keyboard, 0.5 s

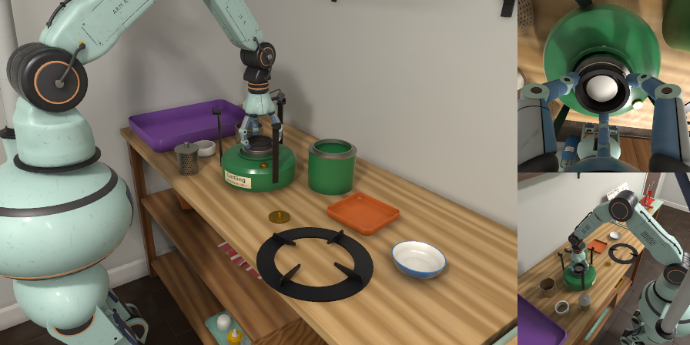R -5 474 1177, 0 100 0, 23 0 -97, 76, tips 0 -47 147, 39 22 146, -40 23 147. Base. Camera 593, -1 44 90, 100 1 0

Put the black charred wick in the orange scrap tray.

> r26 x16 thumb 0 5 -2 index -6 -3 -2 middle 6 -4 -2
